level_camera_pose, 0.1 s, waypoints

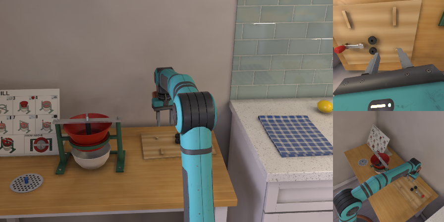R -10 786 1494, 0 100 -1, -96 0 -29, 50. Camera 902, 0 44 90, 100 0 0
R497697624500600499404500471050

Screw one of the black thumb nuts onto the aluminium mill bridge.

R513708633500600500416500447050
